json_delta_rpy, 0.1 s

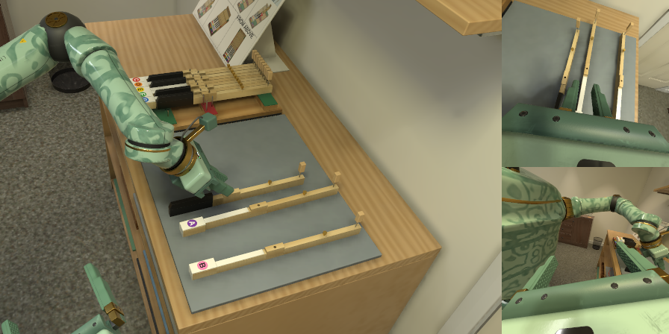R 395 -62 241, -41 91 -7, 83 41 38, 110. L 647 251 127, 66 19 -73, 29 -96 0, 24. Base. Camera 553 -406 814, 16 71 -69, 99 -12 10

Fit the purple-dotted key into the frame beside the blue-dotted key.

{"left": {"position": {"x": 10.5, "y": 2.6, "z": 0.6}}}
